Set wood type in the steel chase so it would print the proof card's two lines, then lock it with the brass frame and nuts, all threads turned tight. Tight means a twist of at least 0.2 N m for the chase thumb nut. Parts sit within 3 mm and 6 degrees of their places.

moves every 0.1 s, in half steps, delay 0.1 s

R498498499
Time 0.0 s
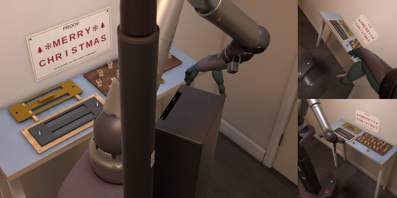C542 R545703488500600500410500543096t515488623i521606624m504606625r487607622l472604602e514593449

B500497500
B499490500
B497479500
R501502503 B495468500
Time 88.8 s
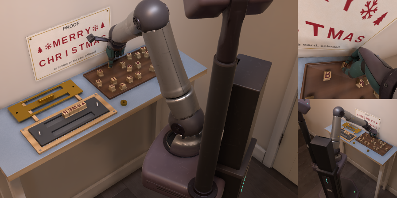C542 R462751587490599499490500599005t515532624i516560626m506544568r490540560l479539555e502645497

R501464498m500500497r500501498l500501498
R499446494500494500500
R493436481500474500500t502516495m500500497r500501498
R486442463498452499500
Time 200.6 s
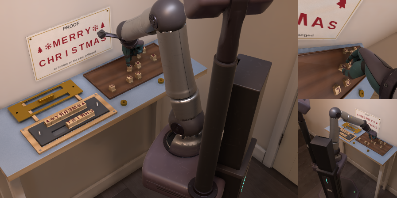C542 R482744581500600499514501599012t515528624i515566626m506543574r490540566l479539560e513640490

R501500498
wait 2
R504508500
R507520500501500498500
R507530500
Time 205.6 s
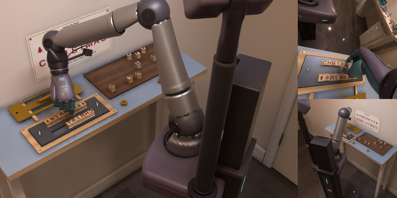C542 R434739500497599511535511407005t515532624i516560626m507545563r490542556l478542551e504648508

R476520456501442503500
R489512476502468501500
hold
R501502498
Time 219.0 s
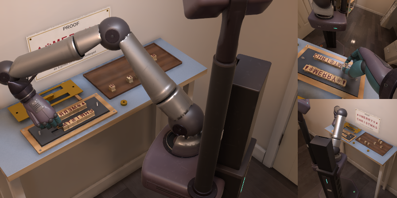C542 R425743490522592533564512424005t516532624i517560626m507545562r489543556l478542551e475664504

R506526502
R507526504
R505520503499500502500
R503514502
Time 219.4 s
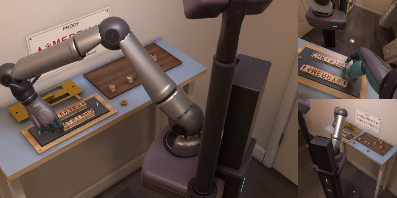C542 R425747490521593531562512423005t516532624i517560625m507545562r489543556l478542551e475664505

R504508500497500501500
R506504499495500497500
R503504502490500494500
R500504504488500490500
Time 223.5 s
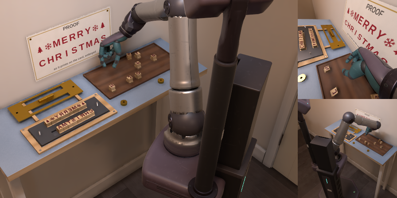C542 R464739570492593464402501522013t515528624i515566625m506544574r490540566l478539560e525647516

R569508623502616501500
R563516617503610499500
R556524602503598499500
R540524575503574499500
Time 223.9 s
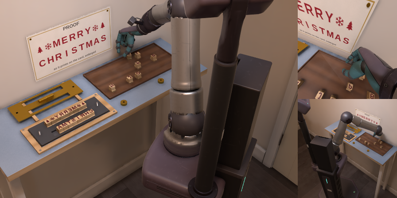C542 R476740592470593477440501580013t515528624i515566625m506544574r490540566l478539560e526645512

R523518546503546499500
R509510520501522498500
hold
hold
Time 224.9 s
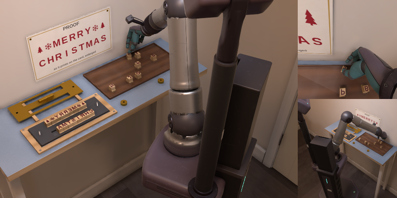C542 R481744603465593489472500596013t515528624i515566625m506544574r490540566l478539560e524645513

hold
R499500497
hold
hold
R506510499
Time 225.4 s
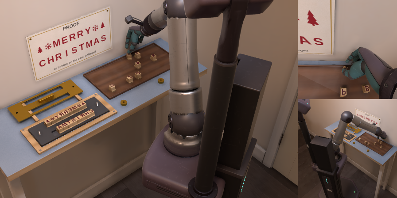C542 R480744603465593489471500596013t515528624i515566625m506544574r490540566l478539560e524645513

R508522498501502503500
R508532498
R504534498
R501528498
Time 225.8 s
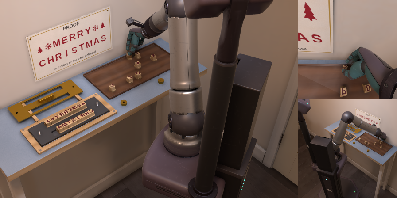C542 R481747603464593489472500596013t515528624i515566625m506544574r490540566l478539560e525646514

R501520498t500504500i500495500
hold
Rt500504500i500495500
Rt500504500i501494500
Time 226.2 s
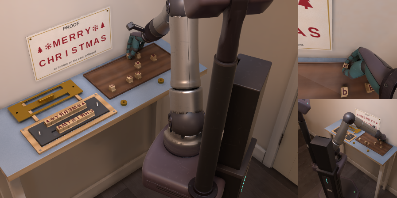C542 R481751603463593490472500596008t515530624i515563626m506544574r490540566l478539560e526647517

Rt500502499i501497499
Rt500507498i501491497m500500498r500500498l501501498
Rt501513496i502487495m500500497r500500497
Rt501515495i502486495m500500497r500500497l501500497
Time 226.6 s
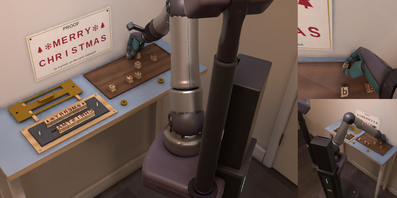C542 R481751603464593490472500596006t515531624i516560625m506544574r490540566l479539559e526647517

Rt501516495i502486495m500500497r500500497l501500497
Rm500500497r500500497
Rt502515496m500500497r500500497l500500498
Rm500500497r500500497l500500498
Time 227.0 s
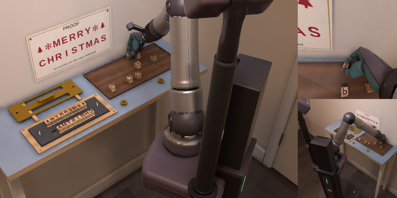C542 R481751603464593490472500596005t515532624i516560625m506544570r490540562l479540556e526647517

hold
R501492498t502515495m500500497r500501497l500501498
R501484498
R500462496m500500497l500501498
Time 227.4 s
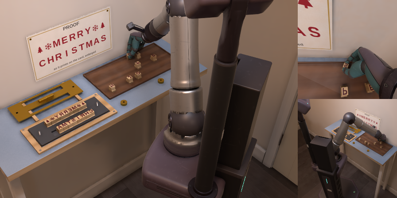C542 R481751603464593490472500596005t515532624i516560625m506544567r490540559l479540553e526647517

R495444490500498500500
R486434467500496500500m500501498r500501499l500501499
R470440440498494499500
R455458407497490498500
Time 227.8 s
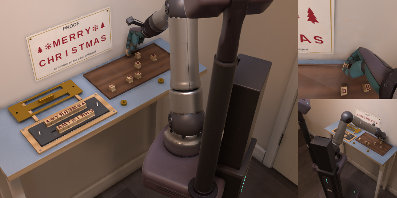C542 R480743601464593489471500596005t515532624i516560625m506545564r490541557l478541551e524645511

R440476383497488498500r499502499
R432492369496486500500
R430496365496486500500
R431500363496486500500
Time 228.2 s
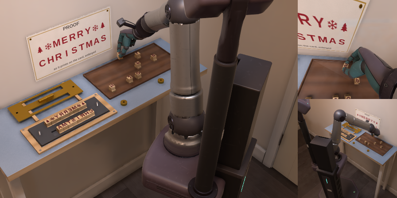C542 R471738583465593486465502594006t515532624i516560625m506545563r490543556l478542551e525640497

R430498365497486498500
R428500364497484498500
R428498364497484498500
R430500365494484498500
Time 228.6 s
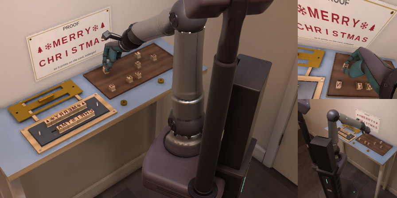C542 R459738559468593481458504591006t515532624i516560625m506545563r490543556l478542551e527638485

R430498365494486498500
R430498365494486498500
R428498364497486498500
R428498364497486498500
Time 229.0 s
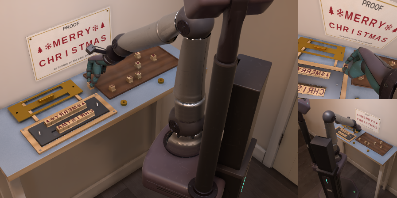C542 R447738535471592475450507586006t515532624i516560625m506545563r490543556l478542551e531637478

R428500364497486498500
R430502365496486500500
R429508366496486500500
R433516371496486500500
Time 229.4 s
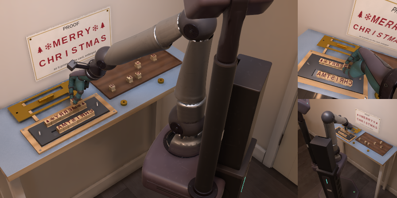C542 R434738511475593472443509581006t515532624i516560625m506545563r490543556l478542551e531637477

R439524385497488498500
R457524415497492498500
R474518448
R489510476497498501500
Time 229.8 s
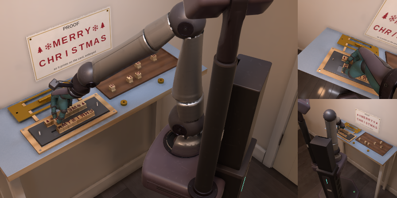C542 R424741491478592468437511577006t515532624i516560625m506545563r490543556l478542551e524638480

hold
hold
hold
hold
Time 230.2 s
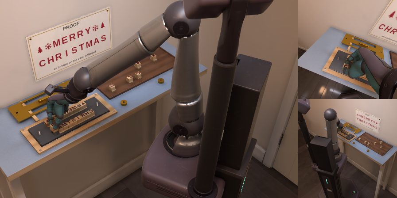C542 R422743488479592467436512576006t515532624i516560625m506545563r490543556l478542551e522638481

hold
R502498504
R504498505
R504498505
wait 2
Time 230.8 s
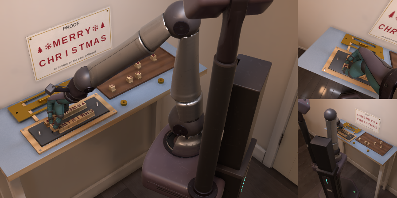C542 R422743488479592467436512576006t515532624i516560625m506545563r490543556l478542551e522638481

hold
R502506501502504501500
R502514501503506499500
R502522501
R503524502
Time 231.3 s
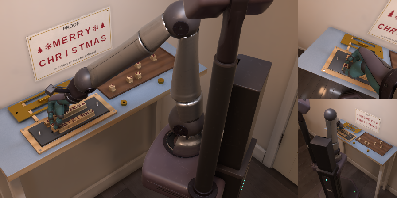C542 R422744488478592468437512577006t515532624i516560625m506545563r490543556l478542551e521638481

R503522502
R502516504
R501508503502500501500
R501504503505500503500
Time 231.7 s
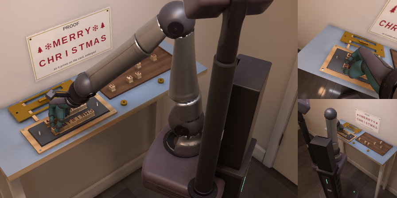C542 R422748489478592469438512578006t515532624i516560625m506545563r490543556l478542551e518638481

R505504503510500506500
R507506497514500511500
R508506495513500513500
R506504494510500511500
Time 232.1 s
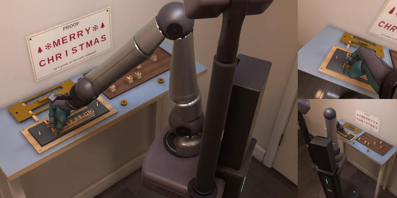C542 R423749489475593473438506578006t516532624i516560625m506545563r490543556l478542551e518638480

R504502498506500506500
hold
hold
hold
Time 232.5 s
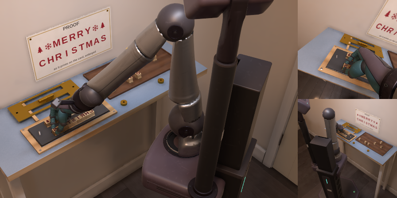C542 R423749489471593478438499578006t516532624i516560625m506545563r490543556l478542551e518638478

hold
Rt501508498i501493498
Rt499500500i500499500
Rt500498500i500502500
Rt500496500i500504500
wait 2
Ri500502500m500498503r500498504l501498502
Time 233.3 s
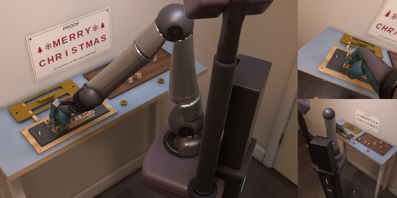C542 R423750489471593478438499578011t515528624i516563625m506545563r490543556l478542551e517638478

Rm500499504r500499504l501497503
Rm500499507r500498507l501498505
Rm500500504r500500504
R502496501r500500503
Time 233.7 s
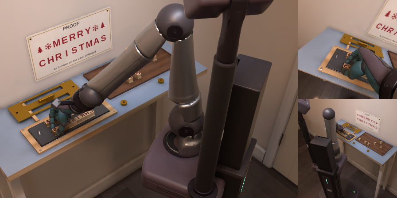C542 R423750489471593478438499578012t515528624i516566625m506544567r490541560l479539554e517638478

R503490499i499501500m500500502r500500502l500500502
R502474501t499488500i499512500r500500502
R501454503500498500500t500479500i500521500m500500502r500500502l500500502
R498450511501490498500t500481500i500518500m500500502
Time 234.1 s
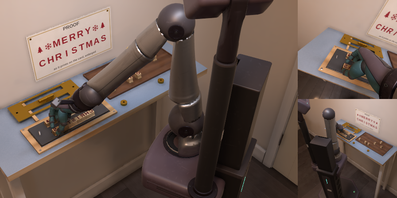C542 R423748489471593478438499578016t515525624i515569626m507544571r490541564l478539558e519638478

R495460518502480497500m500500503r500499501l501500501
R490472527505470496500
R487480532506466494500r500499501
R486482534508464495500
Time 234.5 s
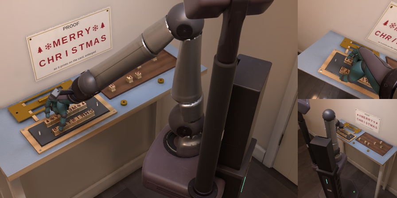C542 R422741491475594476431500572044t515507624i515587626m507543574r490540566l479539559e524638478

R485490535508462495500
R485494535508460495500e489506555
R485498538508460495500e489510569
R485498538508460495500e491512577
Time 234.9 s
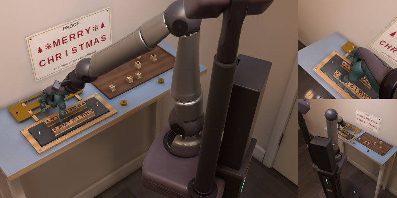C542 R419739497483596476417499555044t515506624i515587626m507544574r490540566l479539559e522638484

R484498540509458497500e492516583
R477498554514440497500e490532622
R467498577519416496500
R460496596524396499500
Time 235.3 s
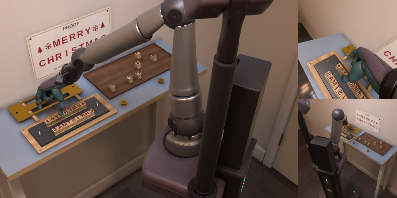C542 R416739503492597478405500531044t515506624i515587626m507544574r490540566l479539559e520641499

R457498603527388503500
R462508599526390507500
R468520591522398510500
R477524569518422509500
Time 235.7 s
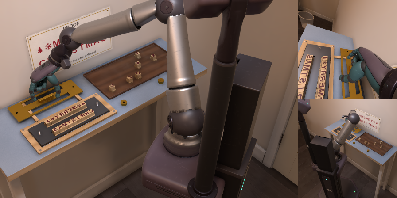C542 R409739521502600492405499469044t515506624i515587626m507544574r490540566l479539559e516657530

R486520544510450506500
R493510519507474504500
R498504506
hold
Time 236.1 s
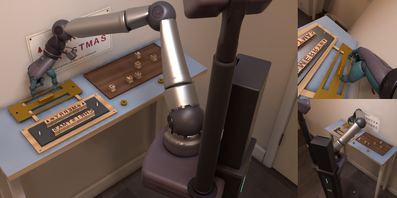C542 R406743531499600500423499436044t515506624i515587626m507544574r490540566l479539559e511671542

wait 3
R501498498
R500498496
hold
hold
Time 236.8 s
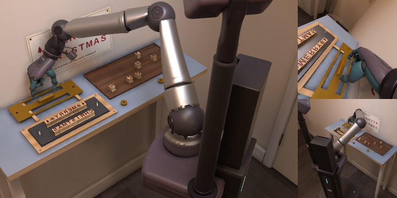C542 R406743531499600501424500435044t515506624i515587626m507544574r490540566l479539559e510671542

R501498498
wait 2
R503510502498500499500
R505524503498502499500
R505534503
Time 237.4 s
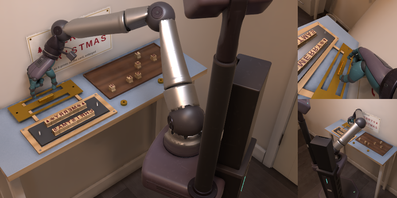C542 R406743530499600500424500435044t515506624i515587626m507544574r490540566l479539559e510671542

R503536502
R503528499
R501518498
R501508498
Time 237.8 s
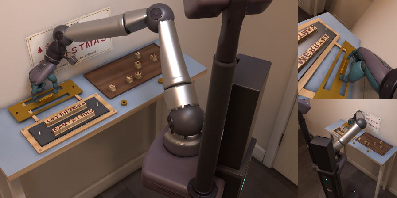C542 R406749531500600500423500436044t515506624i515587626m507544574r490540566l479539559e510674544

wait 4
Rt500505500i500496500
hold
Ri500496500
Rt500504500i500495500
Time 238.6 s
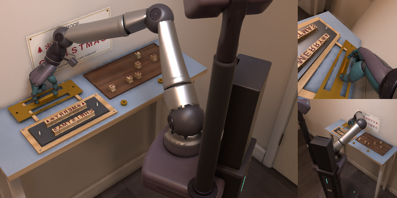C542 R406750531500600500423499436041t515508624i515585625m507544574r490540566l479539559e510674544

Rt500504500
Rt500499500i500495500
Rt500505500i500495500
Rt501517498i502484498m500500497r500500498l500501498
Rt502528495i503474495r500500497l500500497
Rt502530495i503472495m500500497r500500497l501500497
Rt502531494i503470493m500500497r500500497l501501498
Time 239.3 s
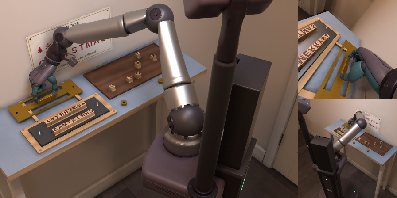C542 R406750531499600500423499436036t515512624i515581625m507544572r490540564l479539557e510674544

Rm500500497r500500497l501501498
Rm500500497r500500497l500500498
Rm500500497r500500497l500500498
hold
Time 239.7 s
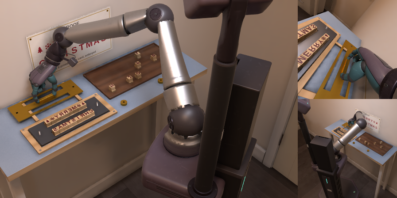C542 R406750531500600500423500436035t515512624i515581625m507544568r490540560l479540554e509674544

Rm500500497r500501497l500501498
R503498499
R503496499
R503486499m500501498r500501499l500501499
R503472499
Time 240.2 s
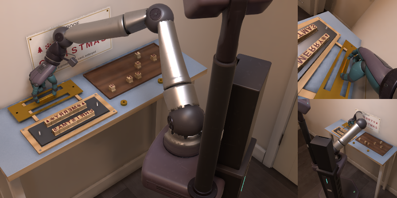C542 R406750531500600500423500436035t515512624i515581625m507544564r490541557l478541552e510674544

R506458494
R511452486r500501499
R526454471
R544466454
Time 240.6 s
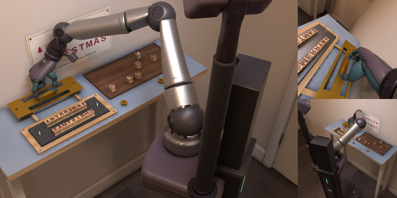C542 R407745530500600500423500436036t515512624i515581625m507545563r490542556l478542551e511671543

R558478442
R568488432
R571494429e555464474
R573496428
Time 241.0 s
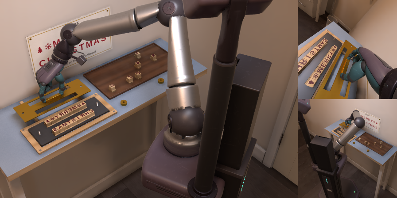C542 R417741520499600500423500436036t515512624i515581625m507545563r490542556l478542551e519664538

R571498429
R567502433
R555506445
R538508463
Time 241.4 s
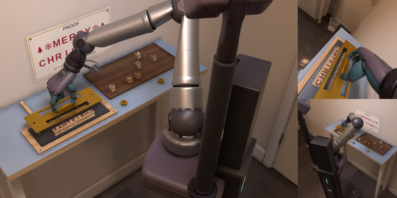C542 R429742508499600500423500436036t515512624i515581625m507545563r490542556l478542551e529658533

R520506480
hold
hold
hold
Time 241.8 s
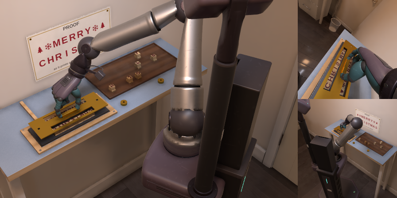C542 R432743505499600500423500436036t515512624i515581625m507545563r490542556l478542551e532656531

R503500499499500497500
R502502501
R500506500499500497500
R500504500
R503504499
